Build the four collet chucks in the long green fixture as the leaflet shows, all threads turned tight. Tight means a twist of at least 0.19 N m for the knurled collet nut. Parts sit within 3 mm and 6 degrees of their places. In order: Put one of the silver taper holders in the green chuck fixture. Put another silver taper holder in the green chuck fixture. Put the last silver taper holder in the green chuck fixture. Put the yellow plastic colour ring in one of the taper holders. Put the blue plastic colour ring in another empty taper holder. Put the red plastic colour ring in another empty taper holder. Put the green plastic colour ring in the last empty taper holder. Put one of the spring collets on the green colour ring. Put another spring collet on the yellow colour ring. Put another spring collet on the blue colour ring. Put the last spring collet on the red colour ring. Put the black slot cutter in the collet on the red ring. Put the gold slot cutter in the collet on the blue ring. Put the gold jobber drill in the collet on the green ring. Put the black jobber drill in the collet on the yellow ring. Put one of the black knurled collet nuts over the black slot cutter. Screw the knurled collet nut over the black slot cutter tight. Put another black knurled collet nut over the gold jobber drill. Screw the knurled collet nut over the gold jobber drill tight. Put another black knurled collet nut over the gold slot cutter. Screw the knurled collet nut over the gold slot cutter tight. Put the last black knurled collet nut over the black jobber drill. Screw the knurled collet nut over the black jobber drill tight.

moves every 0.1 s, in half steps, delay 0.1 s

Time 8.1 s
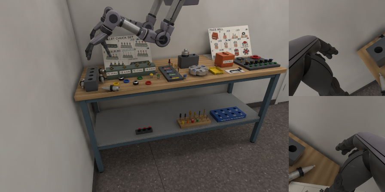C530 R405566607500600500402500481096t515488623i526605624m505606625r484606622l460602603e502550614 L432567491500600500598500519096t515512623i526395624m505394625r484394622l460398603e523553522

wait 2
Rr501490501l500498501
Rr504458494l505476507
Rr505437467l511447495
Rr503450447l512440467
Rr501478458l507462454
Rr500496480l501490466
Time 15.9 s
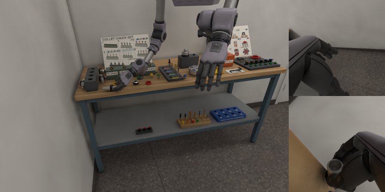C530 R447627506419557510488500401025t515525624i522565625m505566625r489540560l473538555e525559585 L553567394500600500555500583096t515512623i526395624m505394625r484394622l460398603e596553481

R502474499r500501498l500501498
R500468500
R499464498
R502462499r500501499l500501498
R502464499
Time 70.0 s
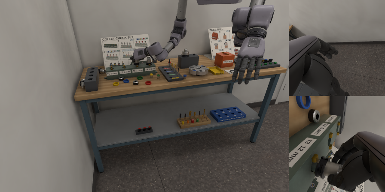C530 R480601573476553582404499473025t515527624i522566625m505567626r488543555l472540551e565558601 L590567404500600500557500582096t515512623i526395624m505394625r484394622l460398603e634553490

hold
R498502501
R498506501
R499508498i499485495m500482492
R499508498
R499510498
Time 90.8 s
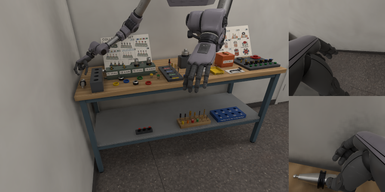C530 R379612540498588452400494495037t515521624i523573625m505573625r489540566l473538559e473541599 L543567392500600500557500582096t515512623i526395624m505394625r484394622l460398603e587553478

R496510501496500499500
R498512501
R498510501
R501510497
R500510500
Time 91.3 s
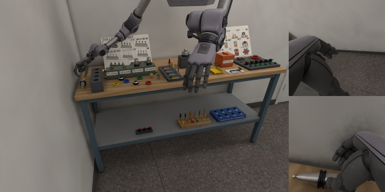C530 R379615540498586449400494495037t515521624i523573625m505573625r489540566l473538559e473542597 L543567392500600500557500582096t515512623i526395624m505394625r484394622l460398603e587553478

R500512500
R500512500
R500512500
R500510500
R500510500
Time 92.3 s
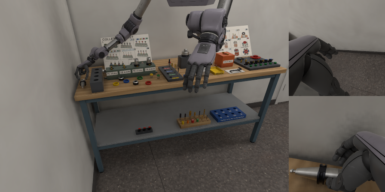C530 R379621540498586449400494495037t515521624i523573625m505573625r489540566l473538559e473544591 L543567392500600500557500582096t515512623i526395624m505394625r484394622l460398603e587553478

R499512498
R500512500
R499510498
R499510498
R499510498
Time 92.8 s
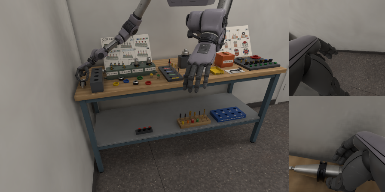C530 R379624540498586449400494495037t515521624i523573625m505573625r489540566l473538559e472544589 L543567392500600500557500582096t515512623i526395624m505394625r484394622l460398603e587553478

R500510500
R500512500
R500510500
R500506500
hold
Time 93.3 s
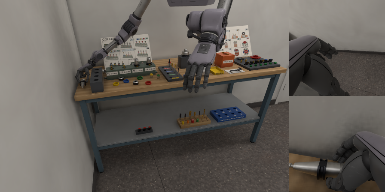C530 R379626539498586449400494495037t515521624i523573625m505573625r489540566l473538559e471544586 L543567392500600500557500582096t515512623i526395624m505394625r484394622l460398603e587553478

hold
Rt500502500i500499500m500499500
Rt500505500i500496500m500496500
hold
Rt500504500i500496500m500501500
Rt500499500i500496500
Ri500496500m500501500
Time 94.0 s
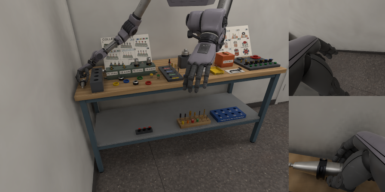C530 R379626539498586449400494495032t515524624i522568625m505573625r489540566l473538559e471544585 L543567392500600500557500582096t515512623i526395624m505394625r484394622l460398603e587553478

Rt500501500i500501500m500499500
Rt501514497i500495498m500494498r500500498l500500499
Rt502521494i499492497m500491497r500500497l500500497
Rt501517495i499492498r500500497
Rt502519495i499491498m500491498r500500497
Rt502522493i499489497m500489497r500500497l500500498
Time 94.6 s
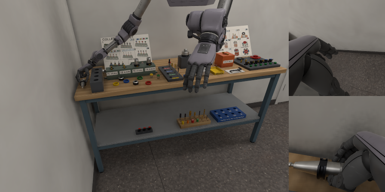C530 R379627539498586449400495495028t515527624i522567625m505571625r489540563l473538557e471544585 L543567392500600500557500582096t515512623i526395624m505394625r484394622l460398603e587553478

Rr500500497l500500498
Rt503524492i499488497m500488496r500500497l500500498
R500500500503500501500t503525492r500501497l500501498
R499496498512500504500i499487497m500487496l500501498
R502490495522500507500t504526491i499487496r500501498l500501498
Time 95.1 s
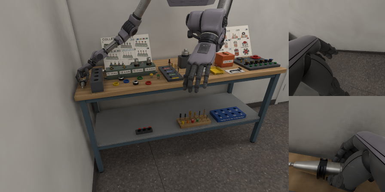C530 R379626540497587451400494495027t515527624i522566625m505570625r488540558l473538554e471545585 L543567392500600500557500582096t515512623i526395624m505394625r484394622l460398603e587553478

R503488490529502509500t504527491r500501498l500501498
R504488488531502510500t503529490i499486496m500487495r500501499
R503482484532500512500r500502499l500501499
R504476482534498511500t503530489m500487495l500501499
R503470480531498510500t504532487i499484495m500485494
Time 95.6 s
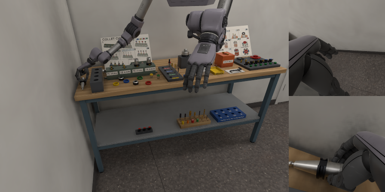C530 R380622537489598481401487492026t515527624i522566625m505570625r488543556l472540551e477549583 L543567392500600500557500582096t515512623i526395624m505394625r484394622l460398603e587553478

R505470477531500510500
R506474476534500511500
R507474472534500511500
R506476470533500509500
R508478469533500509500
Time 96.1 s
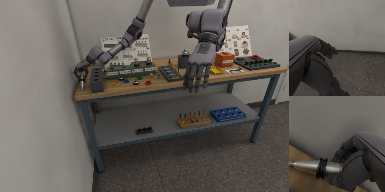C530 R381616532480598508403481488026t515527624i522566625m505570625r488543556l472540551e479551577 L543567392500600500557500582096t515512623i526395624m505394625r484394622l460398603e586553478

R509482467533500509500
R511484466533500509500
R511484464533498509500
R511486464533500509500
R508472474524500508500
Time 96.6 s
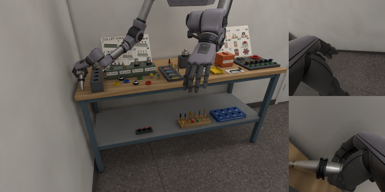C530 R384610524471587541405477480026t515527624i522566625m505570625r488543556l472540551e482552559 L543567392500600500557500582096t515512623i526395624m505394625r484394622l460398603e586553478

R504452488512500504500
R508426504510502503500
R517408511513502502500
R537410521516504503500
R556420533516504503500
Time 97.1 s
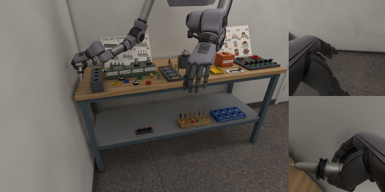C530 R387593524469581550405476479026t516527624i522566625m505569625r488543556l472540551e484553560 L543567392500600500557500582096t515512623i526395624m505394625r484394622l460398603e587553478

R571444545516504503500
R582464551516504503500
R588482556517504505500
R591494559518504504500
R590500557518504502500
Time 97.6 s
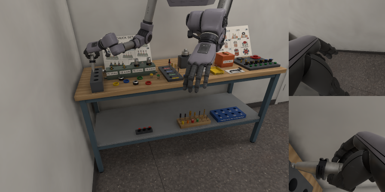C530 R408581538467571562405476478026t516527624i522566625m505569625r488543556l472540551e497558574 L543567392500600500557500582096t515512623i526395624m505394625r484394622l460398603e587552478

R591502559516504503500
R589502558516506503500
R591502559517506505500
R593504558517504505500
R593506558518504502500t502532488m500486495
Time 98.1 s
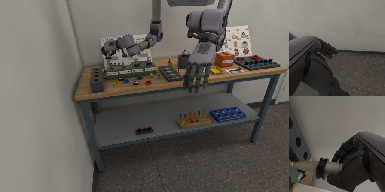C530 R433581554468560573405475478026t516527624i522566625m505569625r488543556l472540551e519559587 L543567392500600500557500582096t515512623i526395624m505394625r484394622l460398603e587552478

R585506553516504503500
R569508545514504503500
R556514537511504502500
R544518527509502501500
R524512515
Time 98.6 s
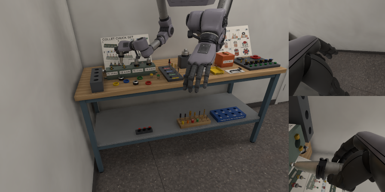C530 R454584567469549581405476478026t516527624i522566625m505570625r488543556l472540551e539554596 L543567392500600500557500582096t515512623i526395624m505394625r484394622l460398603e587552478

R508504506
hold
hold
R499504503500498494500
R497512503498496488500t501532487
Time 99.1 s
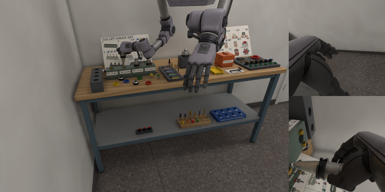C530 R456585568469549582405477478026t516527624i522566625m505570625r488543556l472540551e543553597 L543567392500600500557500582096t515512623i526395624m505394625r484394622l460398603e587553478

R497518503496494489500
R498526501497496491500
R500536500
R499542498
R499540498
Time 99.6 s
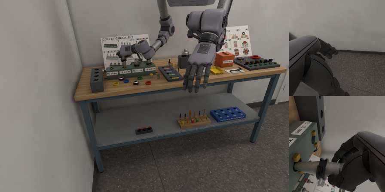C530 R455593569471553580404484475026t514527624i522566625m505570625r488543556l472540551e542552598 L543567392500600500557500582096t515512623i526395624m505394625r484394622l460398603e587553478

R500532500
R498526501
R498520501
hold
hold
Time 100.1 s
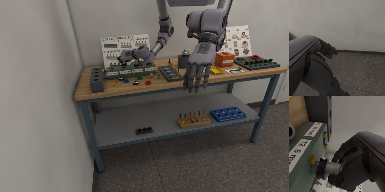C530 R455601569470553580404484475026t514527624i522566625m505570625r488543556l472540551e540553597 L543567392500600500557500582096t515512623i526395624m505394625r484394622l460398603e587553478

hold
hold
R500500500
R499504498t504532487
R499506498
R499508498
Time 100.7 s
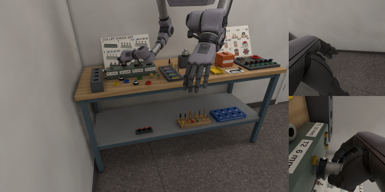C530 R455602568470553580404484475026t515527624i522566625m505570625r488543556l472540551e540553597 L543567392500600500557500582096t515512623i526395624m505394625r484394622l460398603e587553478

R500510500
R500510500
R500508500
R500504500
hold
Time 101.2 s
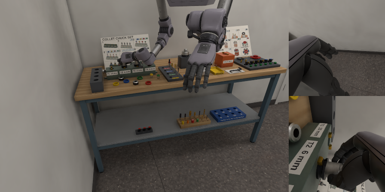C530 R455605569470553580404484475026t515527624i522566625m505570625r488543556l472540551e539554596 L543567392500600500557500582096t515512623i526395624m505394625r484394622l460398603e587552478

hold
R500502500t501517495i499492497m500492497
R500500500500498500500t501500500i500499500m500499500
R500500500t500499500i500501500m500501500
hold
Rt500500499i500501500m500501500
R500498500i500501500m500501500
R500486500t500496500i500505500m500505500
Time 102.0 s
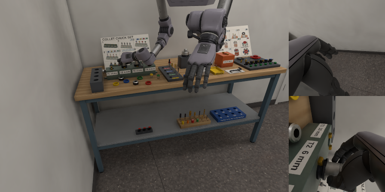C530 R455605568470553579405484474031t515524624i522568625m505572625r488543556l472540551e539554596 L543567392500600500557500582096t515512623i526395624m505394625r484394622l460398603e587553478

R500470500t500490500i501508500m500508500r500498504l500499504
R500458500i501508500m500507500r500499505
R500452500t500495500r500499505l500499504
R500468500m500499500r500499506l500499504
Rt500501500l500499504
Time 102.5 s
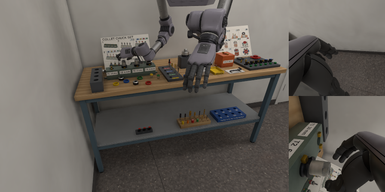C530 R455595568470553579405484474048t515515624i523577625m505580625r489541562l473539556e541552598 L543567392500600500557500582096t515512623i526395624m505394625r484394622l460398603e587552478

Rm500498500r500499504l500499503
Rl500499502
R496496499499502498500t500498500i500502500m500502500
R484478497498502494500t500496500i500504500m500504500
R469458492496502489500m500503500
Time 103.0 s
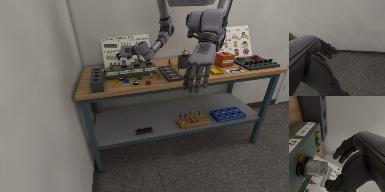C530 R455594568471554579404485475048t515515624i523579625m505579625r489540566l473538559e541553598 L543567392500600500557500582096t515512623i526395624m505394625r484394622l460398603e587553478

R453452481494498479500
R441456472492494471500
R442468463491490469500
R448482461493486469500
R463506469496488478500
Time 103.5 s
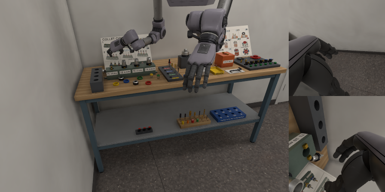C530 R441584561481564574405506470054t515513624i524581625m505581625r489540566l473538559e525556597 L543567392500600500557500582096t515512623i526395624m505394625r484394622l460398603e587553478

R478522480496492489500
R492520490498496494500
R499508496499498498500
hold
hold
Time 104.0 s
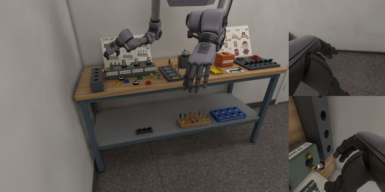C530 R437588557483567572407514465054t515513624i524581625m505581625r489540566l473538559e517557595 L543567392500600500557500582096t515512623i526395624m505394625r484394622l460398603e587553478

B499500500
B493493500
R501500502 B483482500
B474471500
B469465500
B470466500
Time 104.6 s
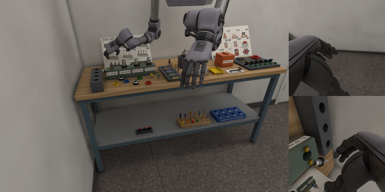C530 R435588567483567572407513465054t515513624i524581625m505581625r489540566l473538559e515557604 L541567401500600500557500582096t515512623i526395624m505394625r484394622l460398603e585552487

B476474500
B486485500
hold
hold
hold
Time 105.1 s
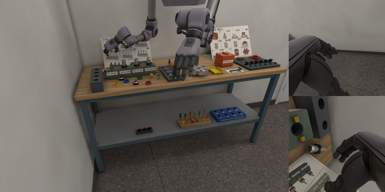C530 R431588583483567572407513465054t515513624i524581625m505581625r489540566l473538559e511557620 L537567418500600500557500583096t515512623i526395624m505394625r484394622l460398603e581553503

hold
hold
hold
R481482488500494500500
R457464475502488499500
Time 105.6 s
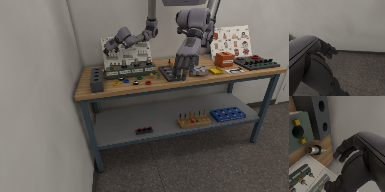C530 R431588582483567572407513465054t515513624i524581625m505581625r489540566l473538559e511557619 L537567416500600500557500582096t515512623i526395624m505394625r484394622l460398603e581553502

R433458462500478500500
R424464453495468498500
R422474449491460493500
R422486447490456489500
R427498452488456485500
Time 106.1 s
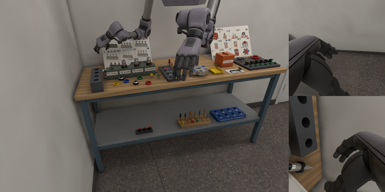C530 R411578570466571562422515440054t515513624i524581625m505581625r489540566l473538559e489553620 L537567417500600500557500582096t515512623i526395624m505394625r484394622l460398603e581553502

R436510459489456483500
R445520471489458476500
R453530483490464472500
R458540500488470466500
R461550520488474460500
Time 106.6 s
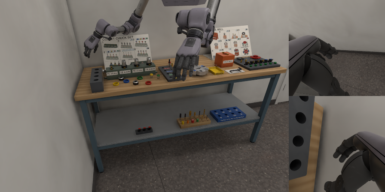C530 R396583561462582543451521416054t515513624i524581625m505581625r489540566l473538559e472543626 L537567417500600500557500582096t515512623i526395624m505394625r484394622l460398603e581553502

R464556547490482455500
R469556566492494454500
R476556587492502454500
R485558601489506453500
R502558599488508453500
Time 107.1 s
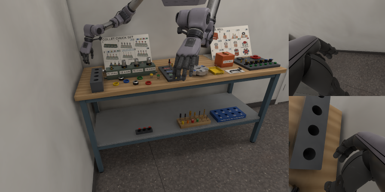C530 R389598574494594532472529409054t515513624i524581625m505581625r489540566l473538559e457527632 L537567416500600500557500582096t515512623i526395624m505394625r484394622l460398603e581553502

R517558589486510456500
R529556564483506466500
R536552534482502473500
R536544511484498480500
R525532493488496490500
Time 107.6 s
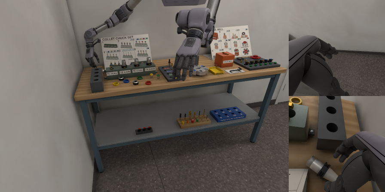C530 R395614595530594518477525406054t515513624i524581625m505581625r489540566l473538559e453526627 L537567417500600500557500582096t515512623i526395624m505394625r484394622l460398603e581553502

R513518493
hold
hold
hold
hold
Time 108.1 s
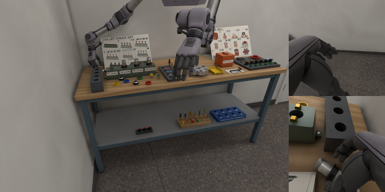C530 R399618593534593513480521404054t515513624i524581625m505581625r489540566l473538559e453529623 L537567417500600500557500582096t515512623i526395624m505394625r484394622l460398603e581553502

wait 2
R499498498
hold
R500500500
hold
R500502500i500499500
R500508500
R500510500
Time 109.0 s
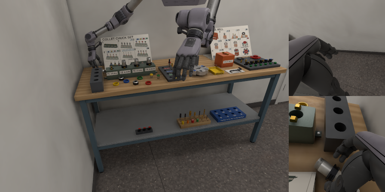C530 R398618593534593513480521404054t515512624i524581625m505581625r489540566l473538559e453529622 L537567417500600500557500582096t515512623i526395624m505394625r484394622l460398603e581553502

R501512502
R498512501
R498512501
R498510501
R501510502
